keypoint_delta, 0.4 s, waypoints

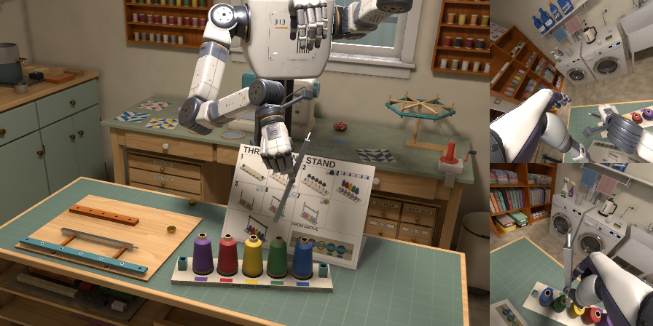R 129 530 1133, 32 95 0, -9 4 -100, 1, tips 15 36 124, 16 58 126, 6 45 63, -10 42 56, -22 41 51. L 135 205 1212, 0 100 0, -16 0 99, 96, tips 15 12 123, 21 -106 124, 4 -106 125, -13 -107 122, -28 -104 102. Base. Camera 840, 1 40 92, 100 -2 0

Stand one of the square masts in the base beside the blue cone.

R558539490550476487552475496t501513495i502487495m500500500r500500500l501500500 L500500500 B500500500
